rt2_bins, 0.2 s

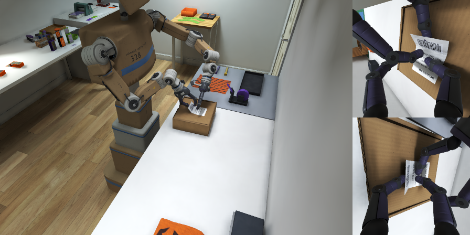R 404 9 115, 47 26 -84, 86 7 50, 18, tips 0 -18 146, 0 16 147. L 448 0 121, -3 -69 -72, -24 70 -67, 59, tips 0 38 146, 0 -38 147. Base. Camera 731 -1049 947, -29 71 -64, 93 38 0

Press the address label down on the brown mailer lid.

0 128 128 128 128 128 128 219 128 128 128 128 128 128 128 128 125 128 128 128 134 128 128 128 128 128 128 128 128 128
